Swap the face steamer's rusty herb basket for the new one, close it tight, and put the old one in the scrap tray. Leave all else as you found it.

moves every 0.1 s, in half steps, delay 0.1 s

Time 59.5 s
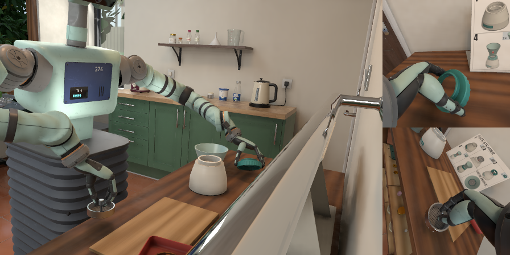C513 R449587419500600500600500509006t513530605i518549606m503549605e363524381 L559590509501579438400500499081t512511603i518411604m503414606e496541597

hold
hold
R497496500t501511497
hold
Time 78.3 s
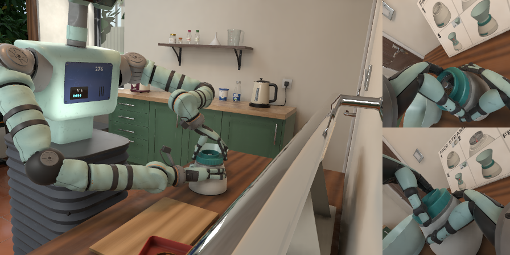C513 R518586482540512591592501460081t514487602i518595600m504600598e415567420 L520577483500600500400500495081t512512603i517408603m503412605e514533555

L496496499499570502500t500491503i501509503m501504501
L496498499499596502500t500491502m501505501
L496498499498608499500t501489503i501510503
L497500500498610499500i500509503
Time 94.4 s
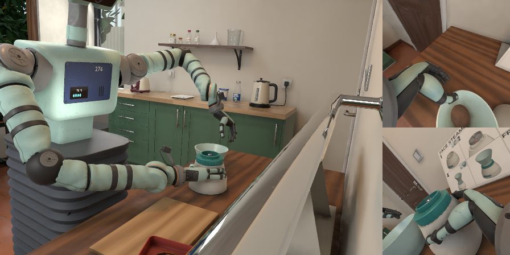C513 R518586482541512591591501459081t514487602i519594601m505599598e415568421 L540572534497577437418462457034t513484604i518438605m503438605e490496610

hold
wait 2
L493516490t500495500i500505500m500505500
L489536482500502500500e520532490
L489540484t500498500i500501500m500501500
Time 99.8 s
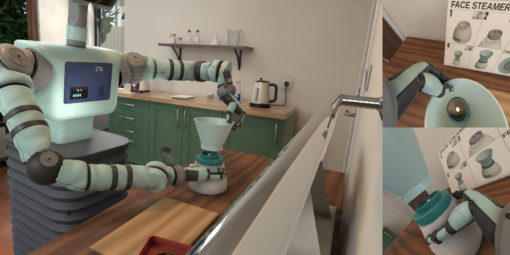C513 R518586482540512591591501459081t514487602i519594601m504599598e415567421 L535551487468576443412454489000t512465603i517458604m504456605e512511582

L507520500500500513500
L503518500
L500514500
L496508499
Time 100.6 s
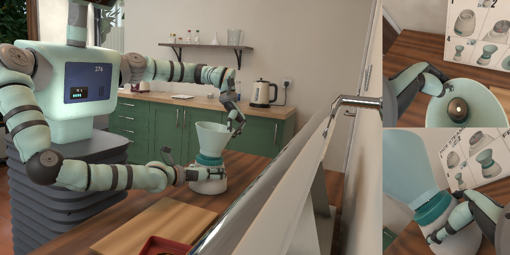C513 R518586482540512591591501459081t514487602i519594601m504599598e415567421 L535557487464574444414450489000t513465603i518457605m504457605e512514581

L492498497502500491500
L493500500502500491500
L493500500500500493500
L493502500501500496500
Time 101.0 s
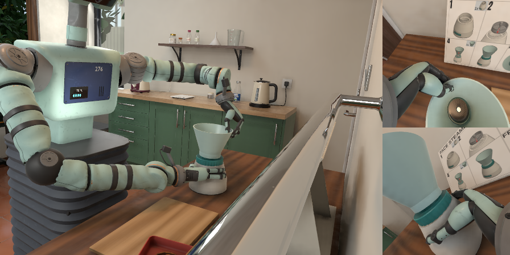C513 R518586482540512591591501459081t514488602i519594601m504599598e415567421 L534557487469577444411456488000t513465604i518457605m504457605e512514582

L493506500
L493506500
L491504498
hold
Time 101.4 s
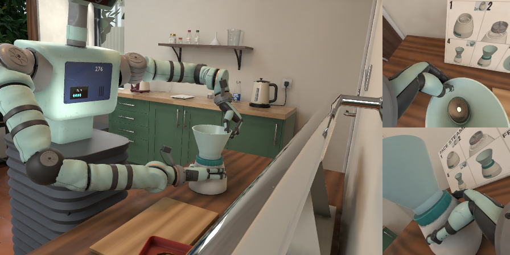C513 R518586482540512591591501459081t514487602i519594601m504599598e415567421 L534558487471578444410458488000t514465603i518457605m504457605e512514582

L490506497
hold
L492504497
L495502496
L498498496
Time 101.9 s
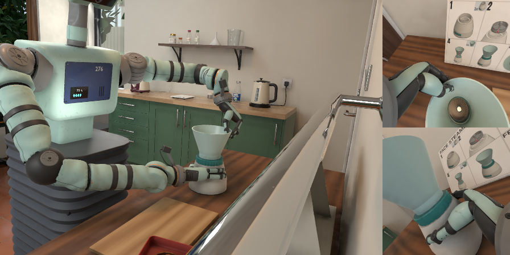C513 R518586482540512591591501459081t514487602i519594601m504599598e415567421 L534558487471578444410458488000t514465603i518457605m504456605e512514582

hold
hold
Rt500526503i500484504m500491502 L497500498500500500500t505474486i498516492m500512493
Rt498509502i500495502m500497501 Lt502490497i499506498m500504498
Rt500499500i500501500m500501500 Lt500501500i500499500m500499500
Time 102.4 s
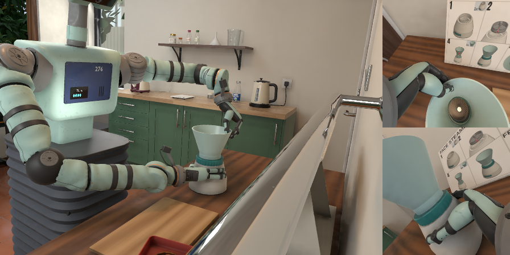C513 R518586482540512591591501459081t514488602i519595600m504600598e415567421 L534558487471578445410458488000t513465604i518457605m505457605e512514582

Rt499498499i500501499m500501499 Lt500501500i500499500
R497498500501498498500t499499499i500501499m500501499 Lt500501500i500498500m500498500
Rt499499499i499502499m500502498 L497496498t500501500i500498500m500497500
Rt498496497i499506496m500506495 L503480500t500505500i500494500m499493500
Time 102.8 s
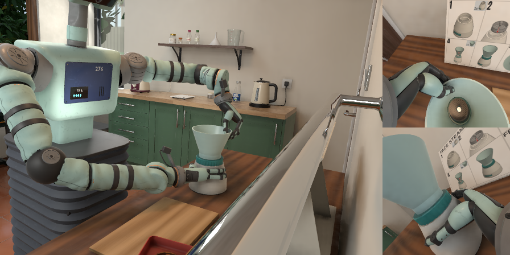C513 R518586482539511591592500460081t514484600i519598599m505602597e416565420 L534558487470578445410457488001t513468604i518455605m504454605e512514582

R495494496t500487491i499512491m499508494 L509462502t500512500i500488500m499488500
R485486479t498485489 L513454502t500516500i500484500m499485500
R478480459t499489491 L515454504t500518500i500482500m500484500
R474478451 L518454509t500514500i500485500m500486500
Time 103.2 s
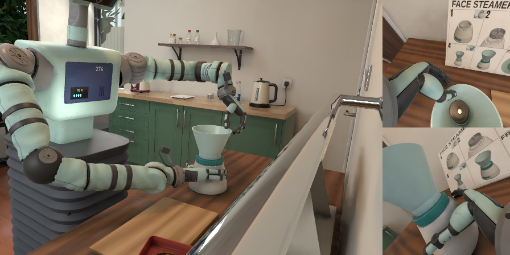C513 R516585478539512591592500460081t512470591i518609591m504610591e414564415 L537550487470578445410457488032t513483604i518439605m503438605e512510582

R474478448 L522458517
R474476451500500500500m500501500 L525462526
R476472452497498500500 L529464534
R476460452485490504500 L533464537
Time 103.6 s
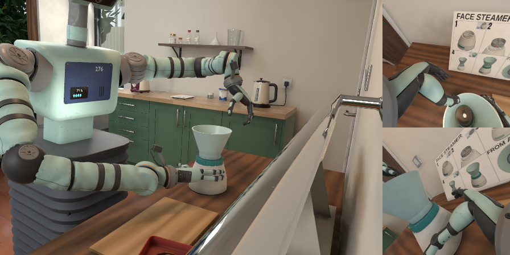C513 R511580466539513591592500460081t512469589i518609590m504611591e409558405 L543542493470578445410457488050t513492604i518430605m503429605e510506585

R477446453470482507500 L533466537
R479434455457474511500 L526470529
R479430457453472513500 L519478522
R483438460459478512500 L512486517
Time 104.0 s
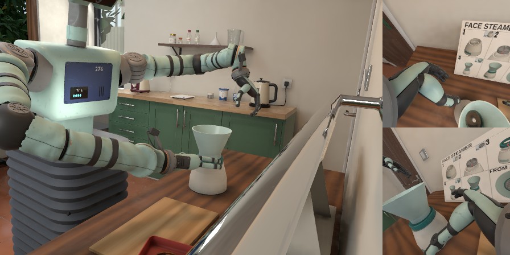C513 R507569456522540589597498476081t512469589i518610590m504611591e416524390 L550536499470578445410457488050t513492604i518430605m503429605e509503588

R485450469467482511500 L504490511
R489466482480488507500 L499492504
R492478487486492505500
R495488494 L497496498
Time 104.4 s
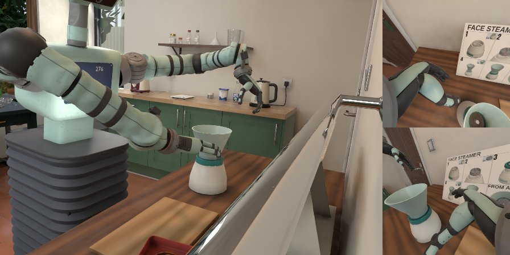C513 R505562451512556582599500485081t512469589i518610590m504611591e421498393 L551535501470578445410457488050t513492604i518430605m503429605e508503588

R497494498
R497498500497498500500
hold
R496496502
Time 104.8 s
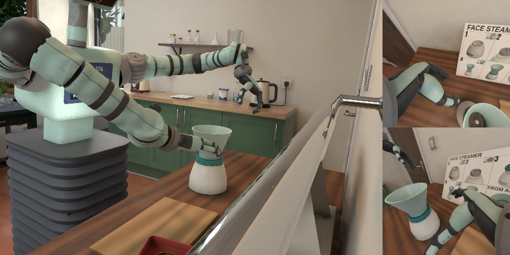C513 R505562450511557581599500487081t512469589i518610590m504611591e422496394 L551535500470578445410457488050t513492604i518430605m503429605e508502588

hold
hold
hold
hold
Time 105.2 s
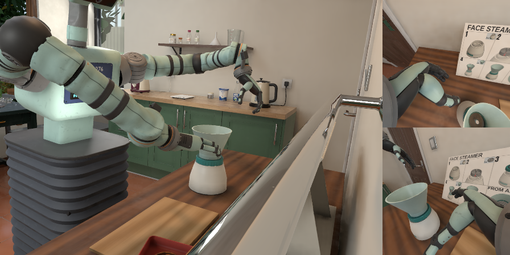C513 R504562450511557581599500487081t512469589i518610590m504611591e422495394 L551535500470578445410457488050t513492604i518430605m503429605e508502588

hold
hold
hold
hold
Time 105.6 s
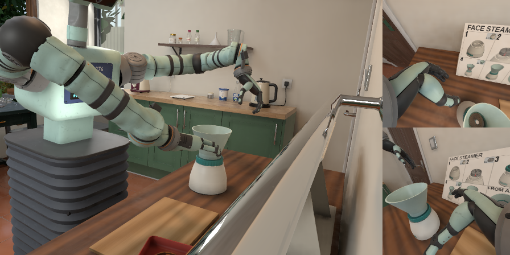C513 R504562450511557581599500487081t512469589i518610590m504611591e422495394 L551535500470578445410457488050t513492604i518430605m503429605e508502588

done
